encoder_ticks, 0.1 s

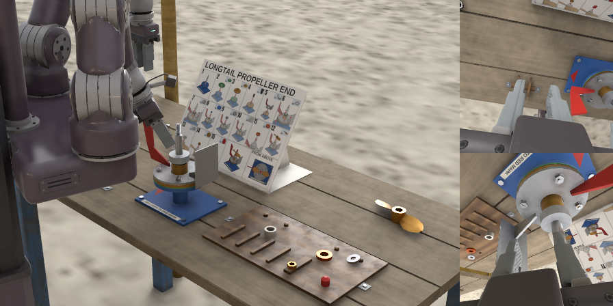R joints -63 23 55 73 -51 36 -58, 333 130 203, 44 -13 -89, 25 97 -2, 44. L joints 33 32 3 105 0 40 -18, 400 414 307, 0 0 -100, 26 -97 0, 30. Torso joints 857. Base. Camera -368 -1420 945, 45 79 -42, 87 -50 0
1327,2305,2668,2884,1463,2456,1388,44,2427,2415,2081,3238,2048,2504,1842,30,857,0,0,2048

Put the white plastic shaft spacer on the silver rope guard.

1378,2195,2651,3047,1565,2421,1252,44,2426,2416,2081,3237,2048,2504,1843,30,857,0,0,2048
